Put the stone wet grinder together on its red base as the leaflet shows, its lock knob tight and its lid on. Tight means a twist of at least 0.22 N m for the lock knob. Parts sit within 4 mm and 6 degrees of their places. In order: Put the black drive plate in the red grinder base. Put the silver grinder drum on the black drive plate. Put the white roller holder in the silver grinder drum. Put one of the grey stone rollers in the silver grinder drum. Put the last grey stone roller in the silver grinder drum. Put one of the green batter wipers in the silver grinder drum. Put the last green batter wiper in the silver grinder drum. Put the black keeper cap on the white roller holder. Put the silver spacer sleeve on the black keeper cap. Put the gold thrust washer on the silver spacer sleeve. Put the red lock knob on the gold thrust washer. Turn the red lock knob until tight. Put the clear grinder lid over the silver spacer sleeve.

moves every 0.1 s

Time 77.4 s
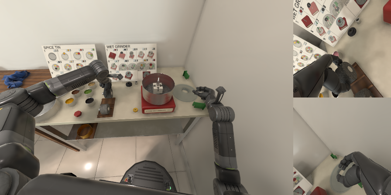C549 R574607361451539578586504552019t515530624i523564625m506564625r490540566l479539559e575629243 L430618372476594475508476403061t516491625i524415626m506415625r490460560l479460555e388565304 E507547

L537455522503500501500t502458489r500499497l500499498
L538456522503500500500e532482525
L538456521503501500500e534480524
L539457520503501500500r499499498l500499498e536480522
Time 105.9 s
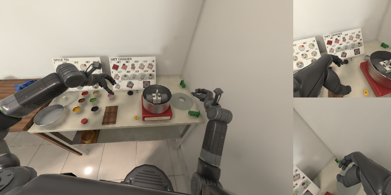C547 R575608365451538578586504552019t515530624i523564625m506564625r490540566l479539559e555631252 L447594361547588507514500401072t515497624i524410625m507410625r490460566l478461559e371570282 E507547

B525496528
B538494542
B548492552
B554492559
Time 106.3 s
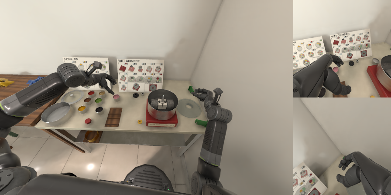C547 R575608366451538578586504551019t515530624i523564625m506564625r490540566l479539559e555631253 L448594362547588507514500401072t515497624i524410625m507410625r490460566l478461559e371571283 E507547

B558492563
B556492561
B551493556
B543494547
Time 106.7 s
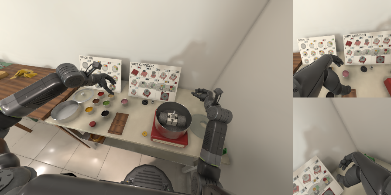C547 R574608365451539578586504552019t515530624i523564625m506564625r490540566l479539559e555631254 L447594361546588507514500401072t515497624i524410625m507410625r490460566l478461559e370570280 E507547

B533495536
B520497523
hold
hold
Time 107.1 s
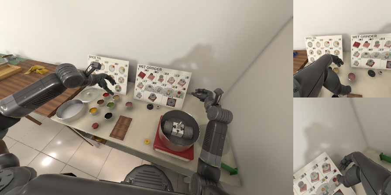C547 R574608364451539578586504552019t515530624i523564625m506564625r490540566l479539559e554631249 L447594360547588506514500401072t515497624i524410625m507410625r490460566l478461559e370570279 E507547

hold
hold
hold
hold
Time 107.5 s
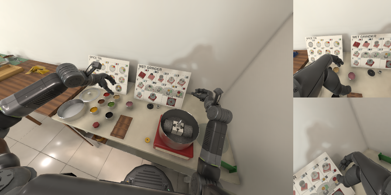C547 R575608365451538578586504552019t515530624i523564625m506564625r490540566l479539559e555631252 L447594361547588507514500401072t515497624i524410625m507410625r490460566l478461559e371570282 E507547

hold
hold
hold
R510502497496503497500e509500500
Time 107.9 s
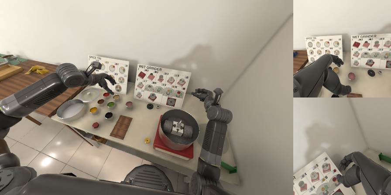C547 R574608365451539578586504552019t515530624i523564625m506564625r490540566l479539559e555631251 L447594361547588507514500401072t515497624i524410625m507410625r490460566l478461559e371570281 E507547

R519506497492507493500e519499501
R530511496487511489500e530496503
R536513495483513487500e536493506
R540514495481515487500e541489510
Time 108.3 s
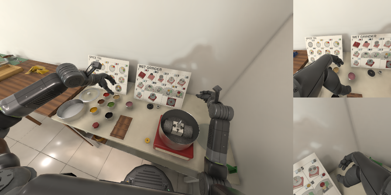C547 R583612364464553577591500542019t515530624i523564625m506564625r490540566l479539559e565630252 L447594361547588507514500401072t515497624i524410625m507410625r490460566l478461559e371570281 E507547

R541515495480516487500e533488515
R541515495479516488500e520488521
R541515496478517489500e512488526
R540515497478517491500e509486528
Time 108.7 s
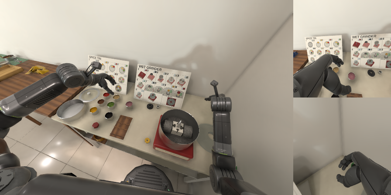C547 R602620361494579561598493520019t515530624i523564625m506564625r490540566l479539559e575626260 L447594361547588507514500401072t515497624i524410625m507410625r490460566l478461559e370570281 E507547

R540516497478517492500e509483529
R540516496477517493500e509481530
R539517496477518494500e509479532
R537519497477518496500
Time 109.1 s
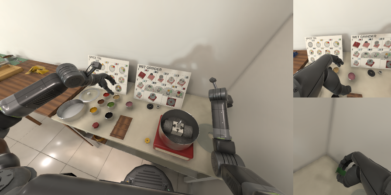C547 R617626359512592537599487502019t515530624i523564625m506564625r490540566l479539559e579618271 L447594361547588507514500401072t515497624i524410625m507410625r490460566l478461559e371570281 E507547

R535520497478518497500
R531523497479518497500
R527523496481516498500
R519520496485512499500
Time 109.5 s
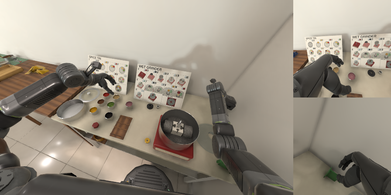C547 R631636357521598500596480481019t515530624i523564625m506564625r490540566l479539559e580607285 L447594361547588507514500401072t515497624i524410625m507410625r490460566l478461559e370570281 E507547

R512514496490509500500
R506508497495505500500
hold
hold
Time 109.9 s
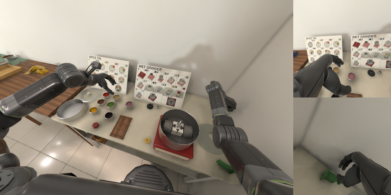C547 R635641355520597489594477475019t515530624i523564625m506564625r490540566l479539559e580601290 L447594361547588507514500401072t515497624i524410625m507410625r490460566l478461559e370570281 E507547

hold
hold
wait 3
R500499498
hold
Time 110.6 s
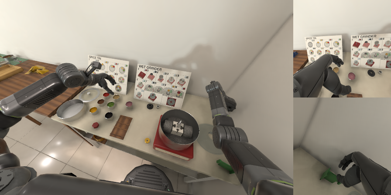C547 R634641355520597489594477475019t515530624i523564625m506564625r490540566l479539559e580601290 L447594361547588507514500401072t515497624i524410625m507410625r490460566l478461559e370570281 E507547

R500499498
hold
hold
R500506499
R500514499
